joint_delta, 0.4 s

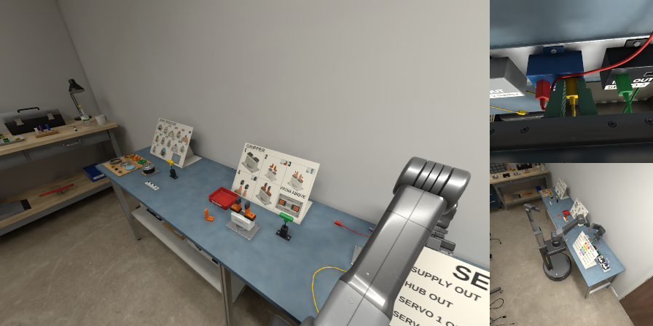R joints 14 62 55 -8 99 168, 550 -224 61, -60 1 -80, -1 -100 0, 15. Torso joints 468. Base. Camera -93 51 685, 71 50 -50, 58 -82 0

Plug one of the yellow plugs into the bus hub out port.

R501497506500494500513
